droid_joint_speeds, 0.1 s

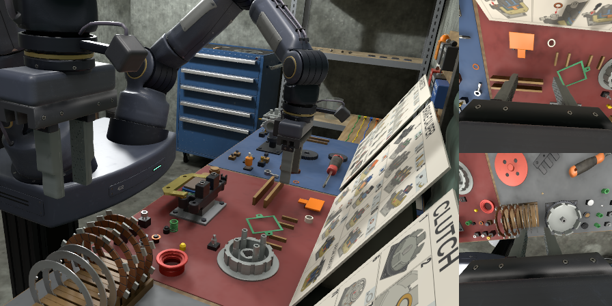R joints 5 6 -19 95 -17 72 -19, 380 -418 223, 0 0 -100, 0 -100 0, 30. L joints -9 46 15 87 -34 61 40, 508 72 88, -1 0 -100, 0 -100 0, 63. Torso joints 530. Base. Camera 687 -714 411, -36 87 -34, 91 40 8

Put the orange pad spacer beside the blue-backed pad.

[0.00, 0.00, 0.00, 0.01, 0.00, -0.01, 0.00, 0.73, 0.36, 0.40, 0.11, -0.57, -0.19, 0.10, -0.34, 0.42, 0.003, 0.000, 0.000, 0.00]
